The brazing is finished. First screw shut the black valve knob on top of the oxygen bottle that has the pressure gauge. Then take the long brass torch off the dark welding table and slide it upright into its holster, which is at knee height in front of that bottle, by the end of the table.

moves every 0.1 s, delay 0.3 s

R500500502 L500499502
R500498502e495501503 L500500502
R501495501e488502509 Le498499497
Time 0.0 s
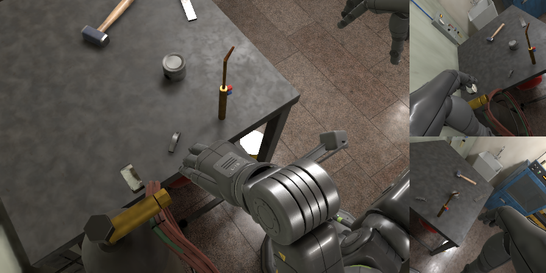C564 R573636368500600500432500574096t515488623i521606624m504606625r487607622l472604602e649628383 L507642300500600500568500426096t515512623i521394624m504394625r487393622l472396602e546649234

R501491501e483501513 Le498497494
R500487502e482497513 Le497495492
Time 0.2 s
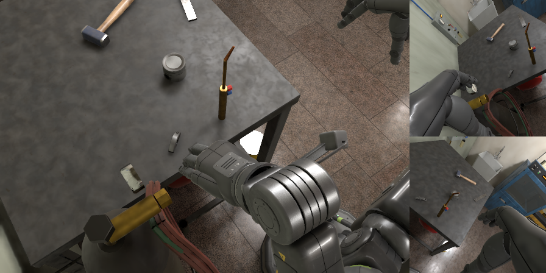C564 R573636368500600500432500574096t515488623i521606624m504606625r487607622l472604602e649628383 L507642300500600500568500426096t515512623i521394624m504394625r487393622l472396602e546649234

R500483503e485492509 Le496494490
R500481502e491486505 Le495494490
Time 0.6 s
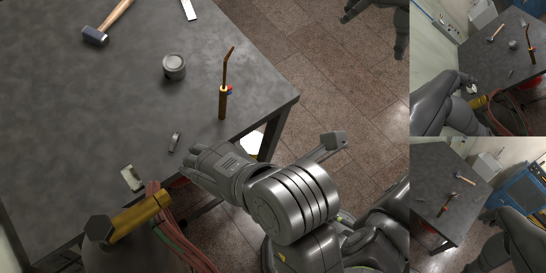C564 R573632367500600500432500574096t515488623i521606624m504606625r487607622l472604602e644628387 L507642300500600500568500426096t515512623i521394624m504394625r487393622l472396602e545648232

R500481502e499481500 Le494495491
R500483502e499483499 Le495495493
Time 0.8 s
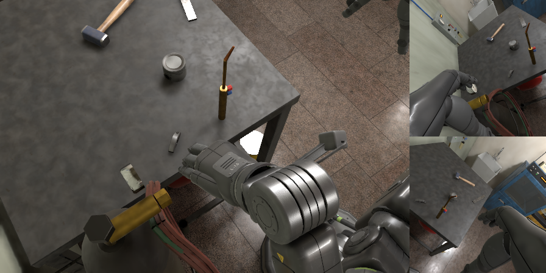C564 R573628367500600500432500574096t515488623i521606624m504606625r487607622l472604602e642626388 L506643301500600500568500426096t515512623i521394624m504394625r487393622l472396602e544647230

R500486503e499487499 Le496496495
R500490503e499490499 L500499502e497497497
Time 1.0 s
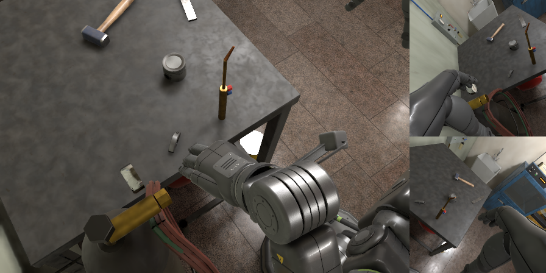C564 R573624367500600500432500574096t515488623i521606624m504606625r487607622l472604602e641622388 L507643300500600500568500426096t515512623i521394624m504394625r487393622l472396602e543645228

R501494502e499494499 L501498502e497499498
hold
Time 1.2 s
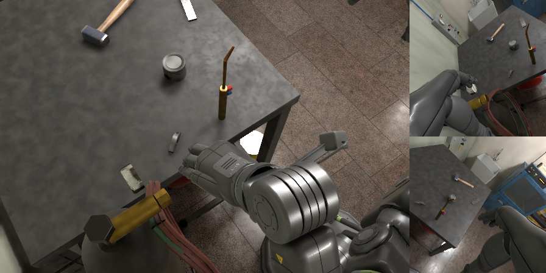C564 R572620367500600500432500574096t515488623i521606624m504606625r487607622l472604602e641618388 L507643300500600500567500426096t515512623i521394624m504394625r487393622l472396602e542644226

hold
hold
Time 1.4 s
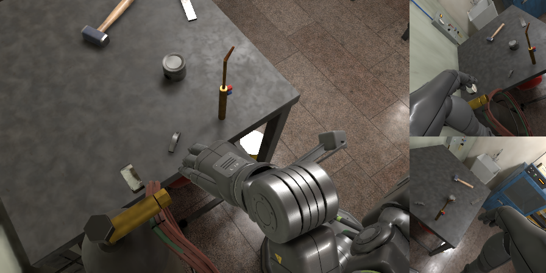C564 R572619368500600500432500574096t515488623i521606624m504606625r487607622l472604602e641616388 L506643301500600500568500426096t515512623i521394624m504394625r487393622l472396602e542643225

L495502502502497500500t500496501i500505501m500505500r500505500l500503502
L488506502505494501500
L476514501511487502500t500496501i500505501m500505500r500505500l500503502
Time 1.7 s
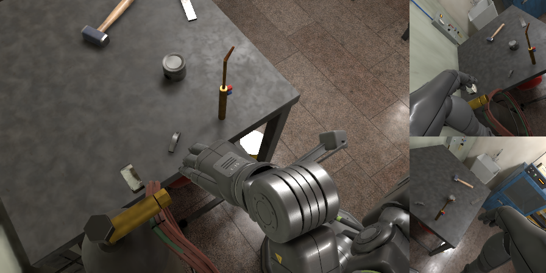C564 R573619368500600500432500574096t515488623i521606624m504606625r487607622l472604602e641616388 L507643301500600500568500426096t515512623i521394624m504394625r487393622l472396602e541643225

L466520500515482502500t500494500i500504500m500505500r500505500l500504502
L458526498518477502500t500495501i500502500m500501500
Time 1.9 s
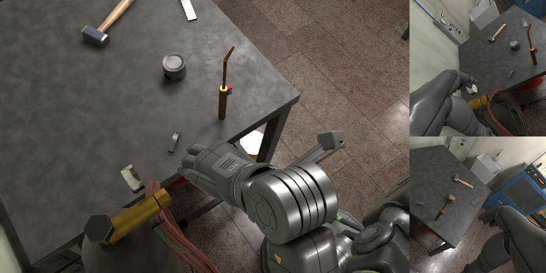C564 R573618368500600500432500574096t515488623i521606624m504606625r487607622l472604602e641616388 L505643301500600502569502428096t515510624i521398625m504397625r488396622l472397603e541643225

L456528496518475503500t500486502i500506501m500503500
L462524496516477503500t500497500i500501500m500501500r500501500
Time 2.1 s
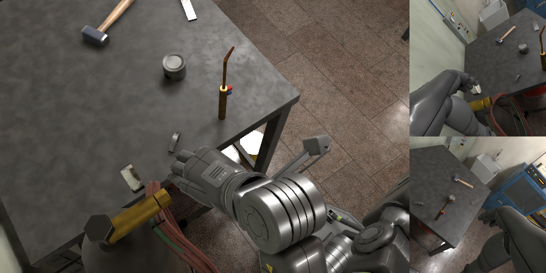C564 R573618368500600500432500574096t515488623i521606624m504606625r487607622l472604602e641616388 L500647301498599511576509436093t515507624i521400626m504399625r488399622l472399604e539648223

R501499503 L468519495512479502500t500492501i500504501m500504500
L472516494509480500500t500505499i500499499m500501500e470549521
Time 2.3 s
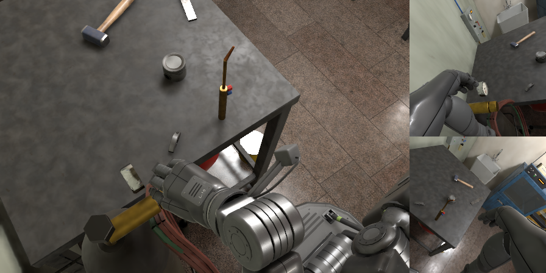C564 R572618367500600500432500574096t515488623i521606624m504606625r487607622l472604602e641616388 L491652300493597523585517451086t515503625i521402625m504401625r488402622l472402605e536657221

L472514492507475498500t500506499i500498499e477534519
L471513489505471496500e499500501
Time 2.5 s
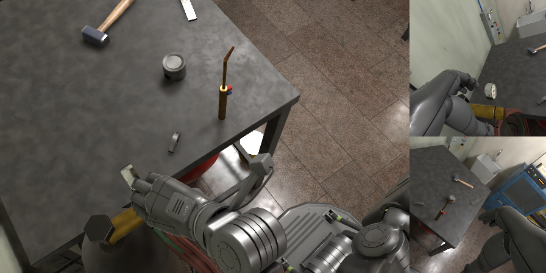C564 R572618367500600500432500574096t515488623i521606624m504606625r487607622l472604602e641616388 L483657299487594532591524467079t515498625i521405626m504402625r488402622l472402606e531668221

L475509486501469494500e522458484
L482505487498470493500
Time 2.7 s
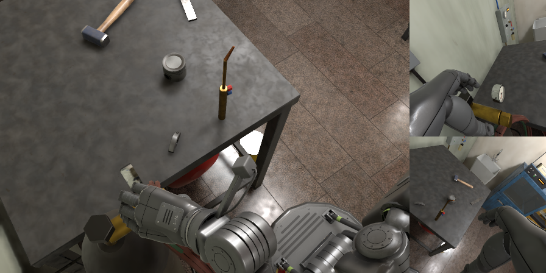C564 R573618368500600500432500574096t515488623i521606624m504606625r487607622l472604602e641616388 L477660298483592536595525482079t515498625i521405626m504404625r488402622l472402606e525678224

L487499490497470492500
L487498494497470491500
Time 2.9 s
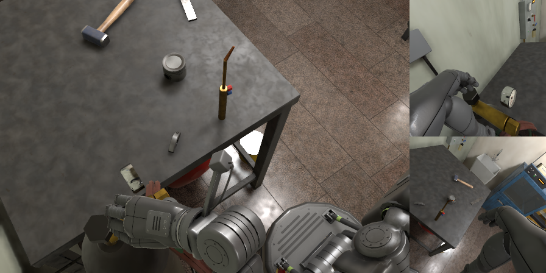C564 R572618368500600500432500574096t515488623i521606624m504606625r487607622l472604602e642616388 L470663295478591535598522504084t515503625i521403625m504403625r488402622l472402606e524680225

L486498496497469490500
L486498497496468490500
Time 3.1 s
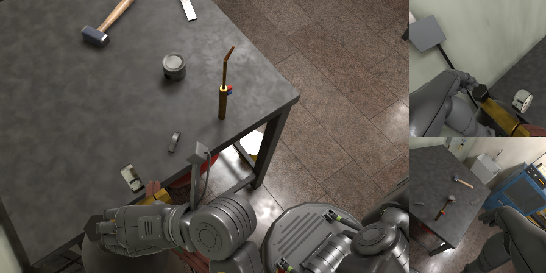C564 R572618368500600500432500574096t515488623i521606624m504606625r487607622l472604602e641616388 L467664292477593528596516523085t515503624i521403625m504403625r488402622l472402606e530667222

L486498498496467490500
L487497499497468490500
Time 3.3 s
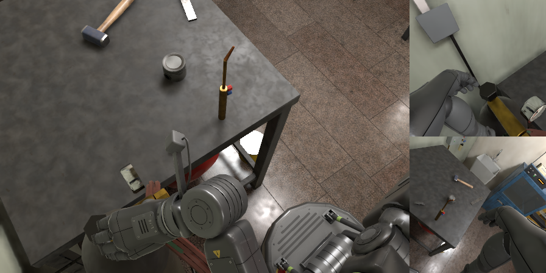C564 R573618368500600500432500574096t515488623i521606624m504606625r487607622l472604602e642616388 L465664290478595522590511543085t515503624i521403625m504403625r488402622l472402606e533654225

L488498500498469491500
L489498500498468492500
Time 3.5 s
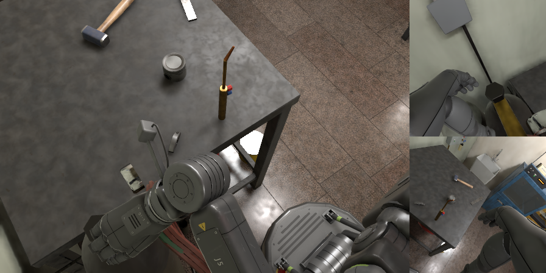C564 R572618368500600500432500574096t515488623i521606624m504606625r487607622l472604602e641616388 L462664288481597515578506562085t515503624i521403625m504403625r488402622l472402606e533644232

L489500500497468492500
L488501501498467492500
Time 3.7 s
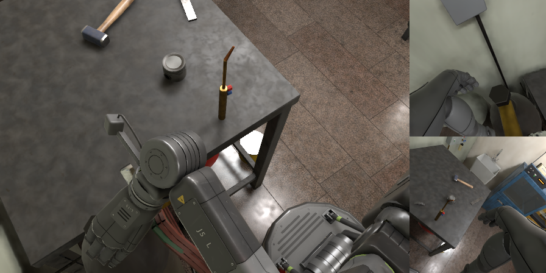C564 R572618368500600500432500574096t515488623i521606624m504606625r487607622l472604602e641616388 L459664288485599509562502578085t515503624i521403625m504403625r488402622l472402606e532636242

L488504502498469493500
L489507502498471494500e484508558
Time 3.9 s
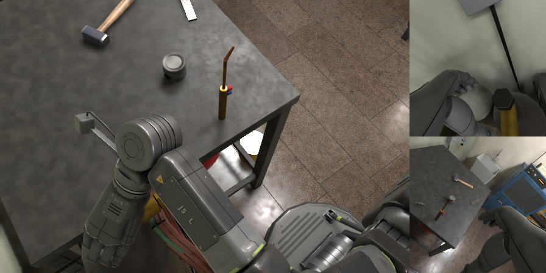C564 R572618368500600500432500574096t515488623i521606624m504606625r487607622l472604602e641616388 L457663288489599505543500590085t515503624i521403625m504403625r488402622l472402606e530632252

L492508502499477496500e490508550
L495507502499485498500e494508535
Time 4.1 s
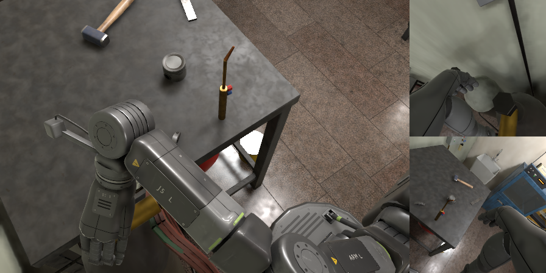C564 R572618368500600500432500574096t515488623i521606624m504606625r487607622l472604602e641616388 L454664288495600502521499598085t515503624i521403625m504403625r488402622l472402606e526631263

L499505500500493499500e496505516
hold
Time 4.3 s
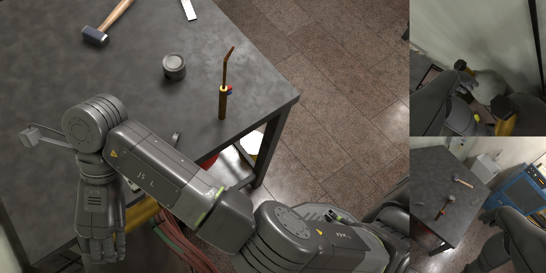C564 R572618368500600500432500574096t515488623i521606624m504606625r487607622l472604602e641616388 L452666288499600500502500600085t515503624i521403625m504403625r488402622l472402606e523633274

hold
hold
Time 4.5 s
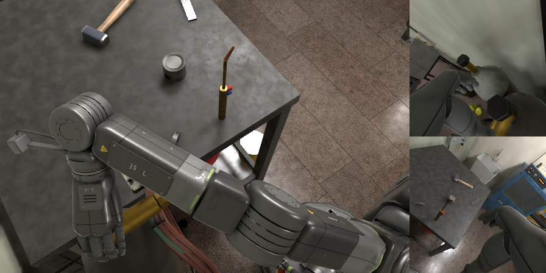C564 R572618368500600500432500574096t515488623i521606624m504606625r487607622l472604602e641616388 L451668289500600499493501600085t515503624i521403625m504403625r488402622l472402606e521634283

hold
hold
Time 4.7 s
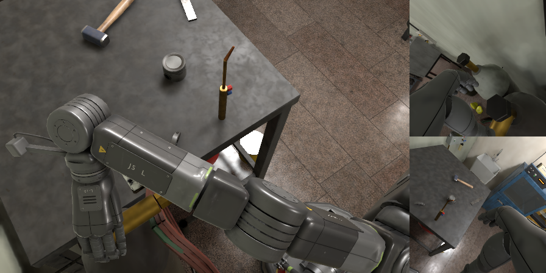C564 R572618368500600500432500574096t515488623i521606624m504606625r487607622l472604602e641615388 L451668288501600500492500600085t515503624i521403625m504403625r488402622l472402606e521635284

hold
L502498501
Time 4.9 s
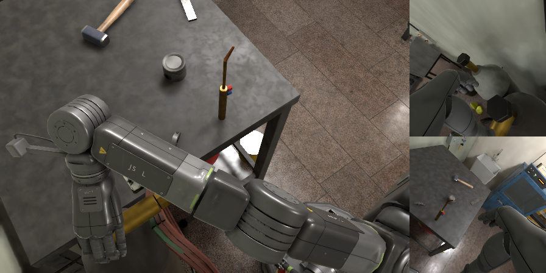C564 R572618368500600500432500574096t515488623i521606624m504606625r487607622l472604602e641615388 L451668288500600500492500600085t515503624i521403625m504403625r488402622l472402606e521635284

L503498500
L503498500
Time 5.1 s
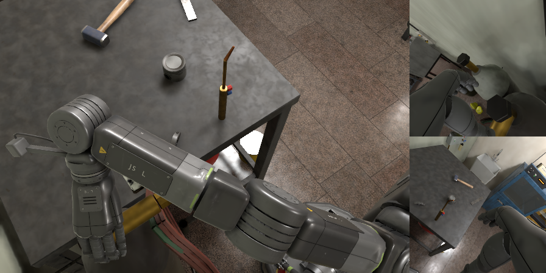C564 R572618368500600500432500574096t515488623i521606624m504606625r487607622l472604602e641616388 L451668288500600500492500600085t515503624i521403625m504403625r488402622l472402606e521635284

hold
L502498500
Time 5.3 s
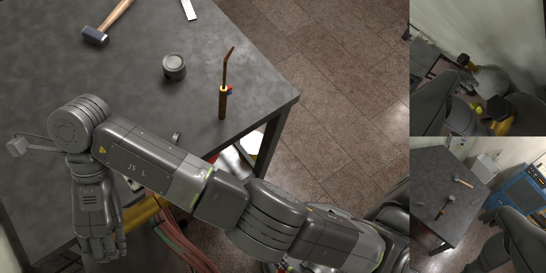C564 R572618368500600500432500574096t515488623i521606624m504606625r487607622l472604602e641616388 L451668288500600500492500600085t515503624i521403625m504403625r488402622l472402606e521635284

hold
L501499501t500497500i500505500m500503500r500503500
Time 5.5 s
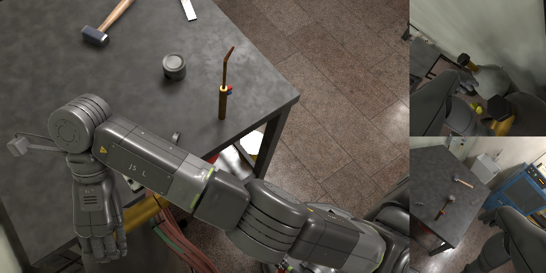C564 R572618368500600500432500574096t515488623i521606624m504606625r487607622l472604602e641616388 L451668288500600500492500600085t515503624i521403625m504403625r488402622l472402606e521634284

L497503502t500491500i500510500m500509500r500509500l501504502
L492509504500499500500t500488500i500513500m500512500r500512500l501507503
L490518504t500489500i500513500m500512500r500512500l500508503
L491524504t500489500i500513500m500512500r500512500l500511502
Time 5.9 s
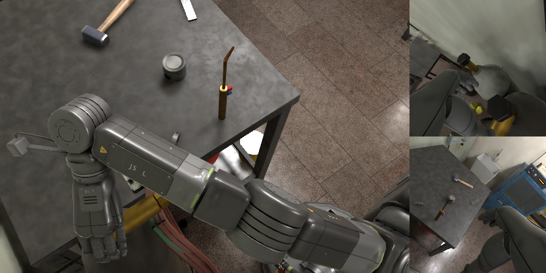C564 R572618368500600500432500574096t515488623i521606624m504606625r487607622l472604602e641616388 L451668288500600500492500600083t515503625i521404625m504404625r488403622l472402606e521634284

L495523502500499501500t500490500i500512500m500512500r500512500l500511501
L499517501t500490500i500512500m500512500r500512500l500512500
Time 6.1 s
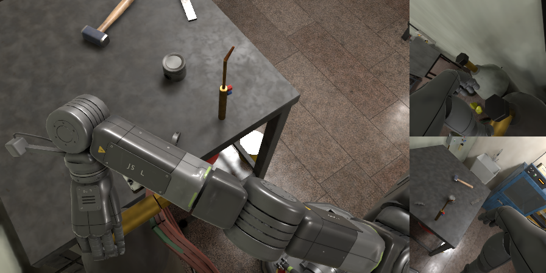C564 R572618368500600500432500574096t515488623i521606624m504606625r487607622l472604602e641615388 L450670289500600500492500600068t515495625i521413625m504412625r488411622l473405607e519636285

L502508501t500491500i500499500m500499500r500512500l500511500
Lt500495499i500502499m500501499r500503500l500507500
